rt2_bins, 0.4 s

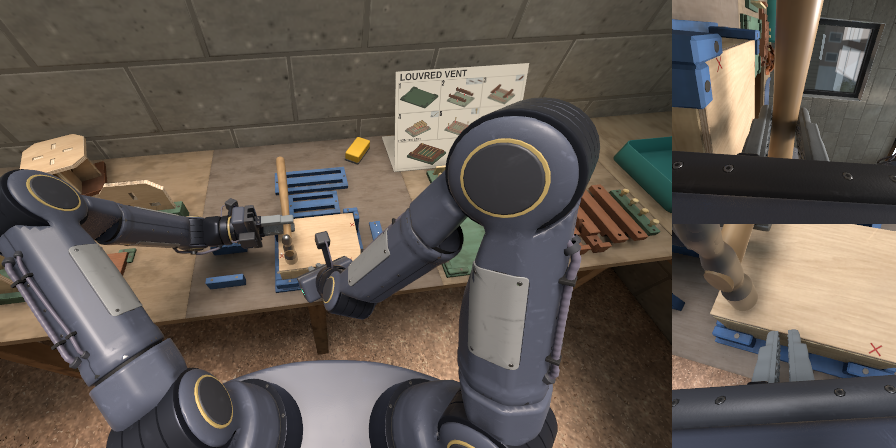R 372 46 84, 59 31 -74, 46 -89 0, 8. L 471 113 130, 13 -99 0, 0 0 100, 22. Base. Head 0 53. Camera 46 1 700, 60 0 -80, 0 -100 0

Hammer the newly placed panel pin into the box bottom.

0 128 128 128 128 128 128 234 128 128 153 128 128 128 255 128 128 128 128 128
